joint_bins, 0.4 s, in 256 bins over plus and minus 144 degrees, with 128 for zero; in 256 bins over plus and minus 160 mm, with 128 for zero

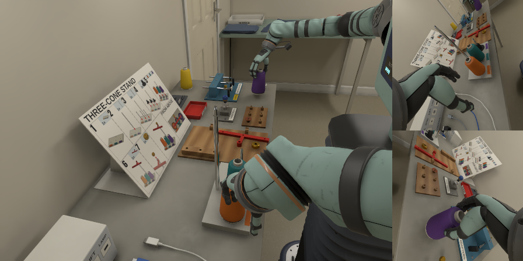R joints 10 75 -9 69 134 -78 -49, 411 -550 114, 0 0 -100, 70 72 0, 44, tips 13 11 104, 20 67 105, 5 67 105. L joints 77 108 -95 128 116 -32 -19, 360 321 203, 0 1 -100, -65 76 0, 62, tips 13 -2 105, 20 -77 106, 5 -76 105. Torso joints 301. Base. Camera 325 627 587, 28 -78 -55, -95 -29 -7

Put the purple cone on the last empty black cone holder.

127 137 131 132 136 124 134 91 128 128 128 128 128 128 128 128 128 128 128 128 128 128 128 128 197 128 128 128 128 128 128 128 128 128 128 128 128 128
